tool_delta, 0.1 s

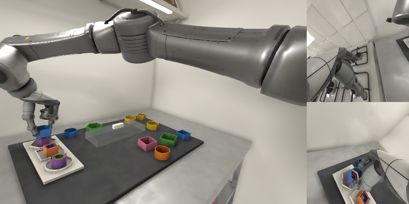R -348 238 498, 0 100 0, 22 0 97, 25, tips 14 22 134, 17 79 135, 7 49 68, -11 47 60. L -363 66 123, 0 100 0, 95 0 -30, 104, tips 9 10 133, 25 -112 135, 7 -113 135, -11 -113 131. Base. Camera 320, 2 23 97, 100 -9 0

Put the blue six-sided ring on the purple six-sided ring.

R499500504500502500485t500511498i501489498m500499500r500499500 L500500500 B500500500
